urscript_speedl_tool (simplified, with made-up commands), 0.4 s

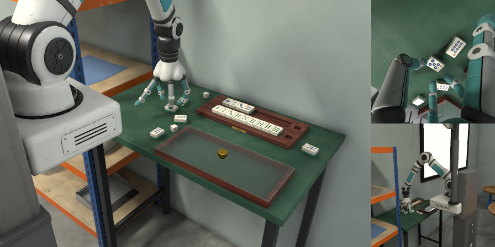R -50 565 1078, 0 100 0, 69 0 -73, 51, tips 0 -34 147, 111 -36 131, 20 27 147, -19 27 147, -110 -36 132. Base. Camera 612, 0 52 85, 100 -1 0

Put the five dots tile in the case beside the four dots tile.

speedl(in_tool([0.001, -0.001, 0.005, 0.00, 0.00, 0.15]), a=5)
rq_move(173)
set_thumb([0.000, 0.000, 0.000])
set_index([0.000, 0.000, 0.000])
set_middle([0.000, 0.000, 0.000])
set_ring([0.000, 0.000, 0.000])
set_little([0.000, 0.000, 0.000])
set_base([0.000, 0.000, 0.000])
